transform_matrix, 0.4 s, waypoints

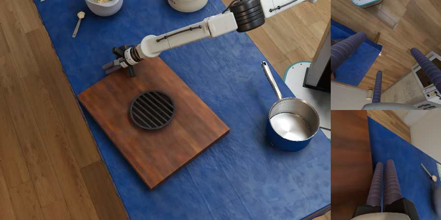R 542 -993 30, 29 -78 -56, 18 -52 83, 13. L 548 171 362, 1 0 -100, 0 100 0, 116. Camera 1387 -353 1431, -45 -21 -87, -33 94 -5
right matrix: 0.940 0.185 0.285 0.542 0.340 -0.525 -0.781 -0.993 0.005 0.831 -0.556 0.030; gripper: 0.013
left matrix: -1.000 0.000 0.006 0.548 0.000 1.000 0.001 0.171 -0.006 0.001 -1.000 0.362; gripper: 0.116

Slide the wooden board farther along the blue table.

right matrix: 0.947 0.179 0.268 0.566 0.322 -0.530 -0.784 -0.936 0.002 0.829 -0.560 0.026; gripper: 0.014
left matrix: -1.000 0.000 0.006 0.549 0.000 1.000 -0.001 0.171 -0.006 -0.001 -1.000 0.362
